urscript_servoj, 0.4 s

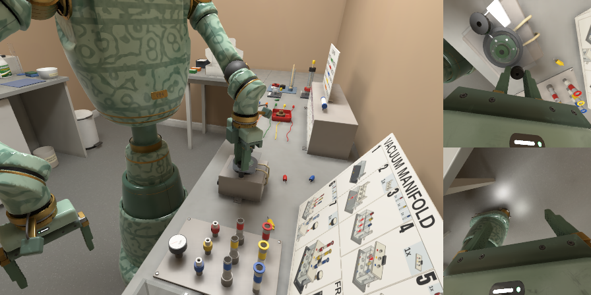R joints 26 58 -51 89 82 -81 48, 375 -407 837, 0 0 -100, 0 -100 0, 110. L joints 44 6 -50 76 77 -123 161, 466 49 917, 0 0 -100, 95 -32 0, 27. Torso joints 445. Base. Camera 831 -399 1282, -62 62 -48, 70 71 2
servoj([0.4558, 1.0204, -0.8919, 1.5578, 1.4361, -1.4121, 0.8431]) # right
rq_move(0) # right
servoj([0.7648, 0.0967, -0.8806, 1.3220, 1.3452, -2.1542, 2.8108]) # left
rq_move(192) # left
set_torso([0.445])
set_base([0.000, 0.000, 0.0000])

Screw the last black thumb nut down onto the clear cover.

servoj([0.4572, 1.0182, -0.8917, 1.5526, 1.4374, -1.4122, 0.8393]) # right
servoj([0.8109, 0.1199, -0.9571, 1.3060, 1.3874, -2.1025, 1.9878]) # left
rq_move(210) # left
